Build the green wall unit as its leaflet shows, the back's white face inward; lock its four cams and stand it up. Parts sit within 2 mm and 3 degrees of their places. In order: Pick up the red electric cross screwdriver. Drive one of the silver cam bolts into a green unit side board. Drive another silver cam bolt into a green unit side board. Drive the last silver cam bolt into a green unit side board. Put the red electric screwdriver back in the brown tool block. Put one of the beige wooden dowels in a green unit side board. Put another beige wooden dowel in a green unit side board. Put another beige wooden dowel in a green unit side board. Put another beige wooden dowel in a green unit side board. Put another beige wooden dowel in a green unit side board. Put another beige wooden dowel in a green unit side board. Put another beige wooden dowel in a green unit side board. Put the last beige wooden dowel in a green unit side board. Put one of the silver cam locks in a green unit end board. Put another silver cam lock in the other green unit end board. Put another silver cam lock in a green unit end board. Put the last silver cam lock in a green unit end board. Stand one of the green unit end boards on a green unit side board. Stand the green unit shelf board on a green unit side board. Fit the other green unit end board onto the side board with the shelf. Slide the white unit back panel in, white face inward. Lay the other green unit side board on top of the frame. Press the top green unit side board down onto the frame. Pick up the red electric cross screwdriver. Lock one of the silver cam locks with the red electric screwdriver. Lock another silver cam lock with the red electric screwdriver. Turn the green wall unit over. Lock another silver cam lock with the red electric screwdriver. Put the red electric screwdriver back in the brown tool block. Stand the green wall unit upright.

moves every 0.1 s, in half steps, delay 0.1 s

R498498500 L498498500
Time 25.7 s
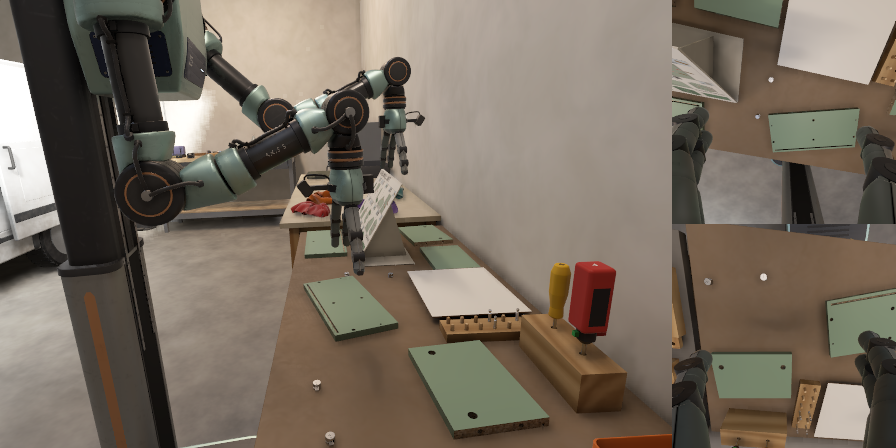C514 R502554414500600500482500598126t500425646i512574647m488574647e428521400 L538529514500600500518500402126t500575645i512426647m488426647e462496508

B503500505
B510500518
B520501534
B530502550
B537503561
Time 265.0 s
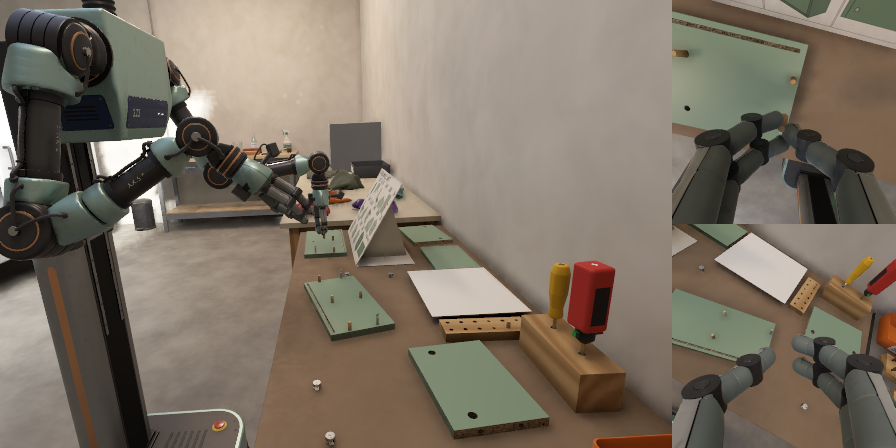C514 R480542439572567515548467419014t500484645i512515646m488515647e368538413 L483589579500600505521505402000t500507645i512491646m488498644e404533568

L459508597504500500500
L461508597506500499500
L464510589506500497500
L473518562
L486524532
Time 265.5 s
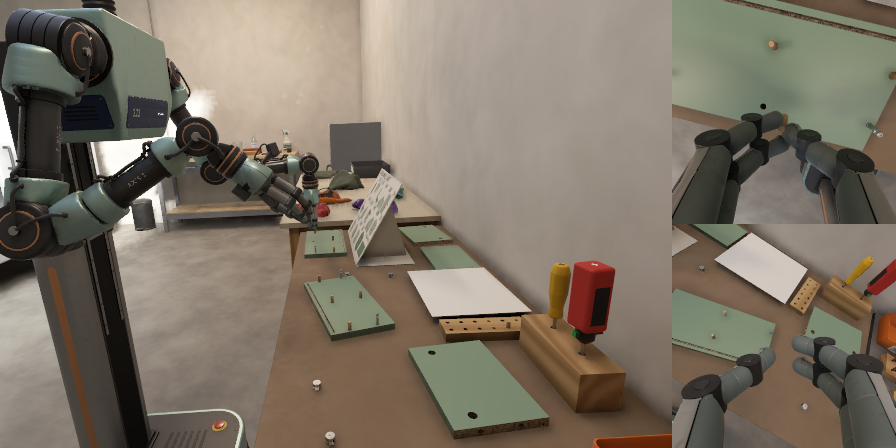C514 R480542439572567515548467419014t500484645i512515646m488515647e368538413 L474591605501600510521509403000t500507645i512491646m488498644e394531586

L493518511
hold
L498498498
hold
hold
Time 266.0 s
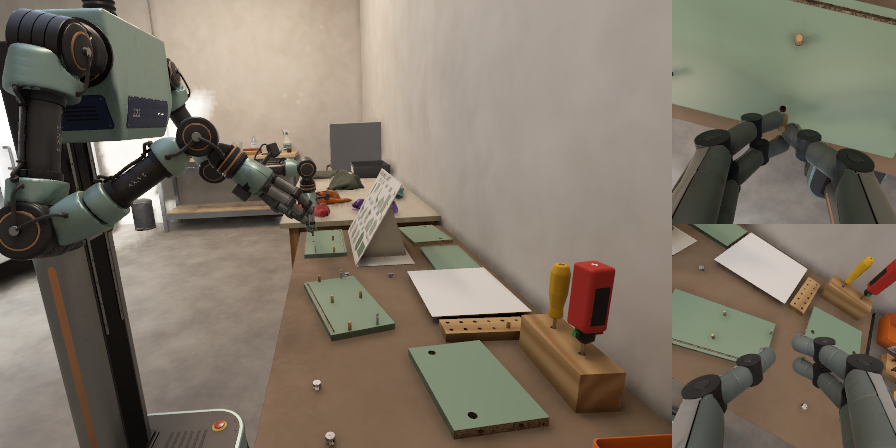C514 R480542439572567515548467419014t500484645i512515646m488515647e368538413 L472595609501599510521510403000t500507645i512491646m488498644e393530588

L498494502
L499492506502500500500
hold
hold
hold
L498510498
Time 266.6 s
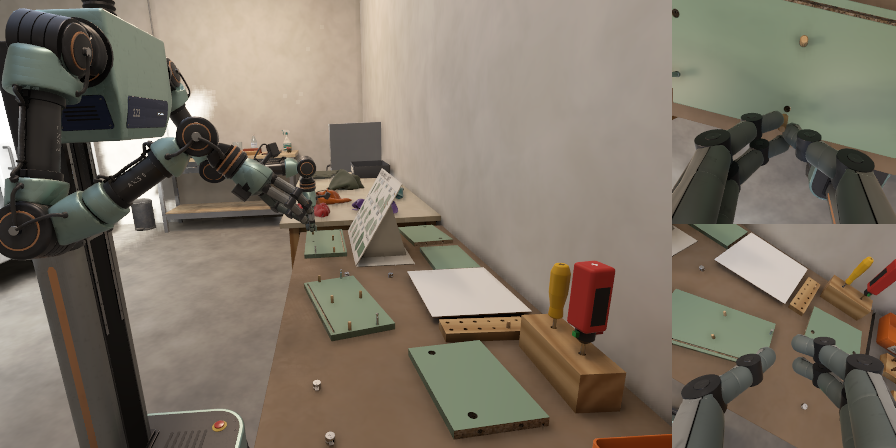C514 R480542439572567515548467419014t500484645i512515646m488515647e368538413 L472594610501599511521510403000t500507645i512491646m488498644e393530589

L498524498
L500528498
L500522500
L498518500
L498514500
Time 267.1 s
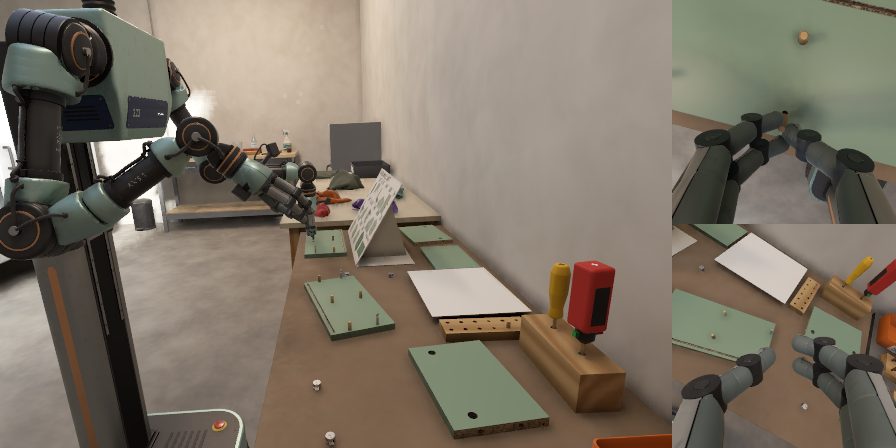C514 R480542439572567515548467419014t500484645i512515646m488515647e368538413 L472600610501599511521510403000t500507645i512491646m488498644e394530587

hold
hold
hold
Lt500494498i500512495m500501499
Lt500497499i500508496m500499500
Lt500498500i500507498m500498501
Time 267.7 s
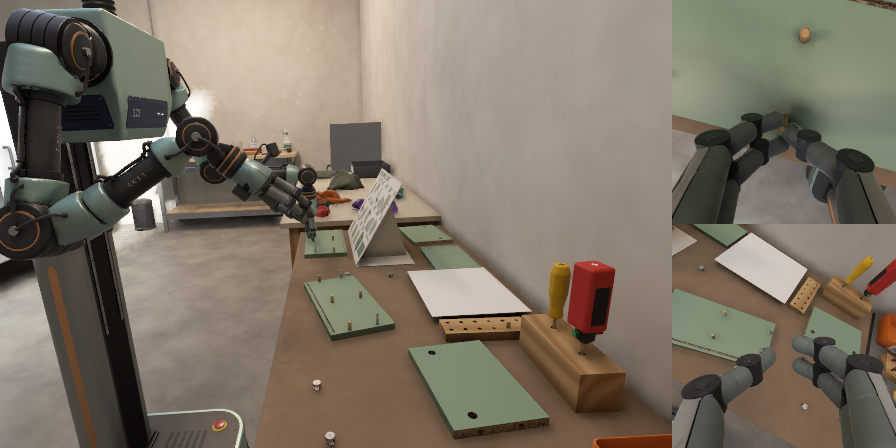C514 R480542439572567515548467419014t500484645i512515646m488515647e368538413 L472602610501599511521510403000t500508645i512492646m488498644e395531586

Lt500498499i500507497
hold
L498500498t500496499
L498506498i500508497m500501500
L498510498t500497499i500506498
L498508498t500499499i500502499m500501500
Lt500501500i500499500m500499500
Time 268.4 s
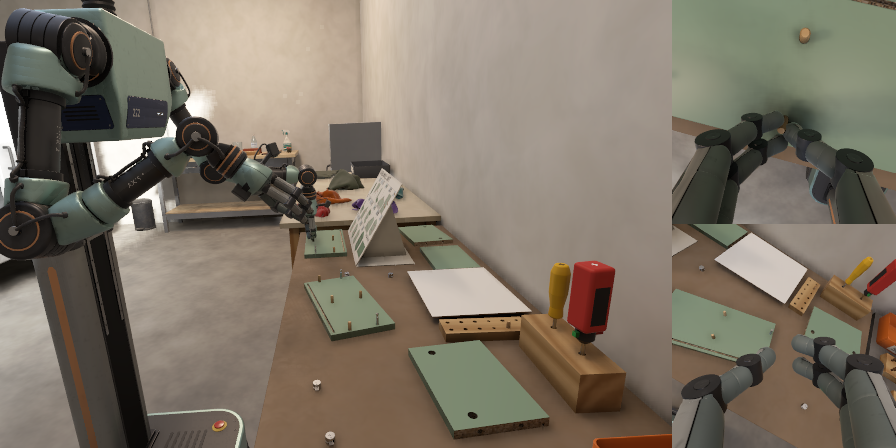C514 R480542439573567515548467419014t500484645i512515646m488515647e368538413 L472603610502599511521510403000t500508646i512492646m488497645e395531586

Lt500503500i500497500m500497500
Lt500504500i500496500m500495500
Lt500505500i500496500m500494500
Lt500505500i500495500m500493501
Li500497500m500493501
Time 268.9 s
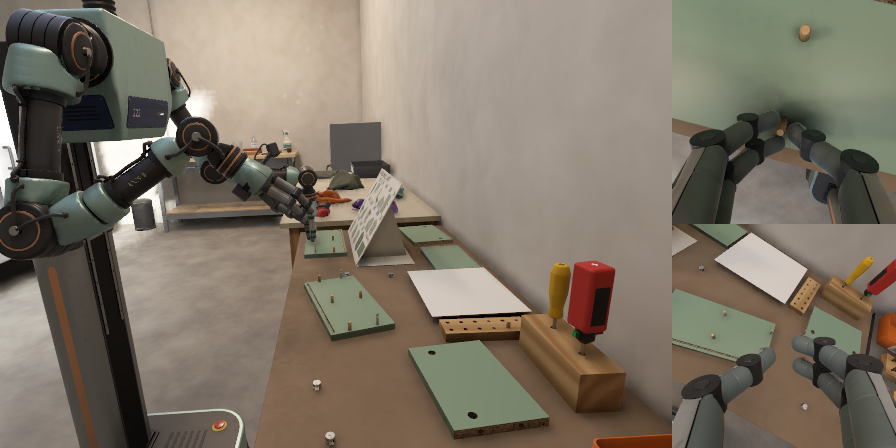C514 R480542439572567515548467419014t500484645i512515646m488515647e368538413 L472604610501599511521510403005t500512645i512488646m488493645e395531586

Li500499500
hold
L498494500m500498501
L498482500
L498468500
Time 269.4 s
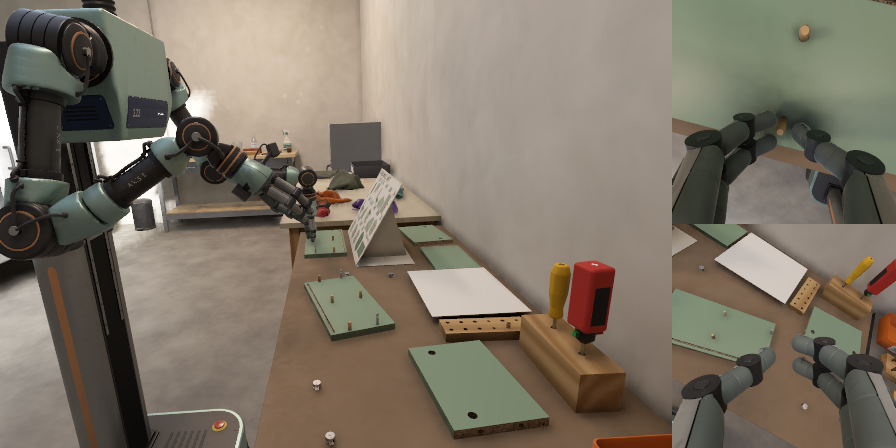C514 R480542439572567515548467419014t500484645i512515646m488515647e368538413 L472603610501599511521510403013t500515645i512485646m488486646e395531586

L498464500
L498470500498500500500
L499482510492500501500
L500494520486500502500
L501500522486500502500
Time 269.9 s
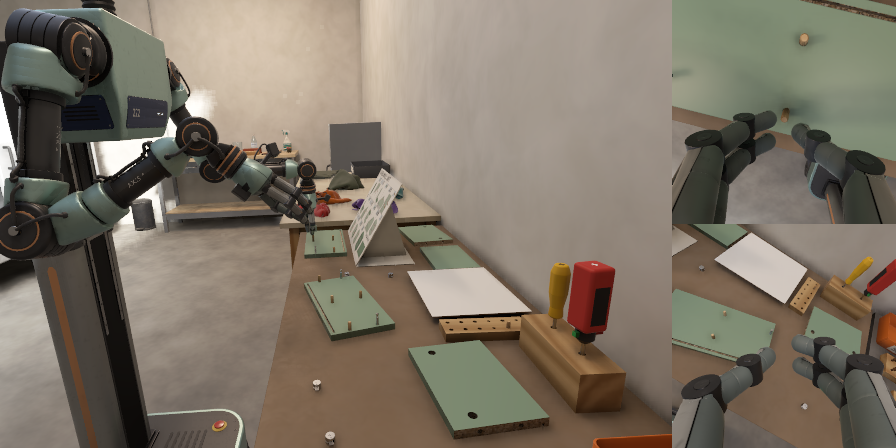C514 R480542439572567515548467419014t500484645i512515646m488515647e368538413 L472596611501600509521508403013t500515645i512485646m488485647e394529589

L500502520488500501500
L499508510492500501500
L498514502
L498518498
L498520498
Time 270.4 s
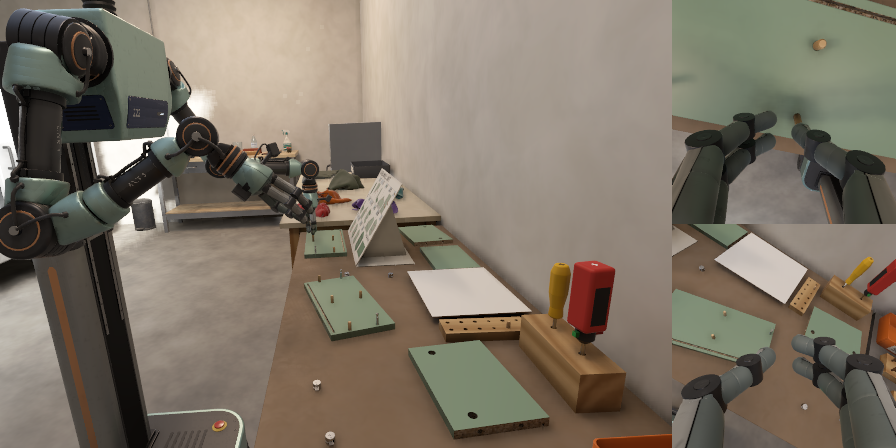C514 R480542439572567515548467419014t500484645i512515646m488515647e368538413 L473598614500600499521499402013t500515645i512485646m488485647e397526592

L498524500
L498526502t500502501
L496524502t500504502
Lt500504503
L496520504t500505503
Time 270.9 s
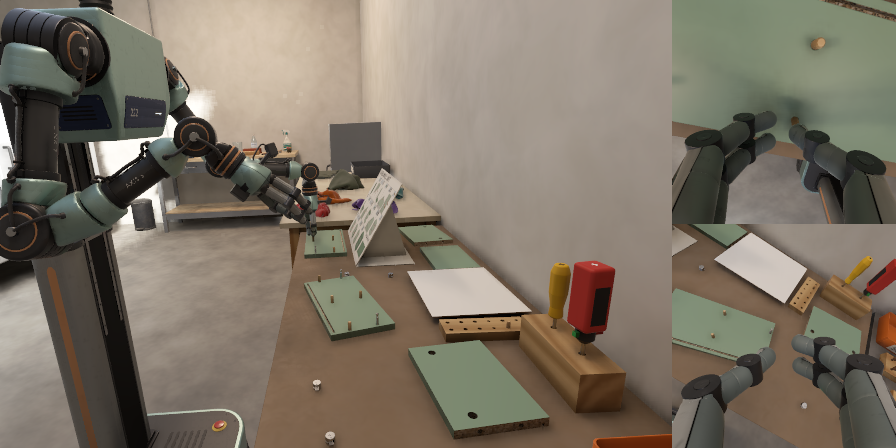C514 R479542438573567515548467419014t500484645i512515646m488515647e368538413 L473600614501600499521499402010t500513643i512485646m488485647e399526591

Lt500506504
hold
L496516502t500507504
L496496502t500507504
L498476498t500508504
L503458477t500504502
L509446455t500498499
